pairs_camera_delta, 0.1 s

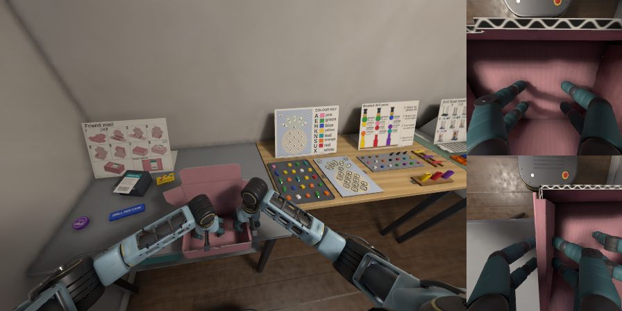R 45 279 627, -9 76 64, -99 1 -16, 17, tips 18 -16 130, 19 17 130, -19 17 130, -19 -16 130. L -96 307 631, -1 66 75, -99 9 -10, 51, tips 19 32 131, 19 -35 131, -19 -33 131, -19 34 131. Base. Camera 1445, 0 -76 -65

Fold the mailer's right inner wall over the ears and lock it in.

R: position x=+4 y=+3 z=+3 rotation rx=+0.7 ry=+3.4 rz=-4.0 grip=-15 thumb thumb_x=+0 thumb_y=+11 thumb_z=-5 index index_x=+0 index_y=-18 index_z=-8 middle middle_x=+0 middle_y=-19 middle_z=-8 ring ring_x=+0 ring_y=+18 ring_z=-8 | L: position x=-2 y=+13 z=+7 rotation rx=+0.8 ry=-0.6 rz=-0.2 grip=+2 thumb thumb_x=+0 thumb_y=+0 thumb_z=+0 index index_x=+0 index_y=-2 index_z=+1 middle middle_x=+0 middle_y=+0 middle_z=+0 ring ring_x=+0 ring_y=+0 ring_z=+0 | base forward=+0 left=+0 turn_left=+0.0
